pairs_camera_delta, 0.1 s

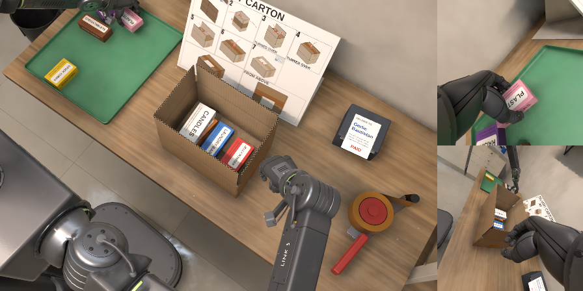R 111 80 944, 0 36 93, -44 -84 32, 12, tips 13 27 104, 18 52 105, 3 52 105, -10 52 102, -23 54 92. L -283 -404 1371, 0 36 93, -72 65 -25, 44, tips 13 -10 105, 17 -67 105, 3 -67 105, -11 -67 102, -23 -65 92. Base. Camera 1182, 0 -36 -93

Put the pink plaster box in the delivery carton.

R: position x=+0 y=+0 z=+0 thumb thumb_x=+0 thumb_y=+0 thumb_z=+0 index index_x=+0 index_y=+0 index_z=+0 little little_x=+0 little_y=+0 little_z=+0 | L: position x=+15 y=-6 z=-73 rotation rx=+0.0 ry=+1.4 rz=+6.4 grip=-15 thumb thumb_x=+0 thumb_y=-19 thumb_z=-3 index index_x=+0 index_y=+11 index_z=-1 middle middle_x=+0 middle_y=+6 middle_z=-1 ring ring_x=+0 ring_y=+3 ring_z=+0 little little_x=+0 little_y=+1 little_z=+0 | base forward=+0 left=+0 turn_left=+0.0
